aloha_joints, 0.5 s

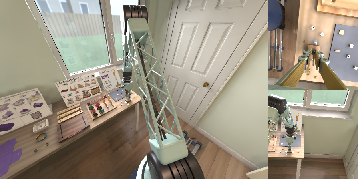R joints 23 46 107 0 27 -113, 726 -289 56, 0 0 -100, 100 1 0, 13. Torso joints 146. Base. Camera 48 156 790, 62 -50 -60, -62 -78 0
[0.394, 0.803, 1.868, 0.001, 0.466, -1.971, 0.07, 0.146, 0.000, 0.000, 0.000]

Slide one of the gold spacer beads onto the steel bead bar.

[0.394, 0.803, 1.868, 0.001, 0.466, -1.971, 0.15, 0.146, 0.000, 0.000, 0.000]
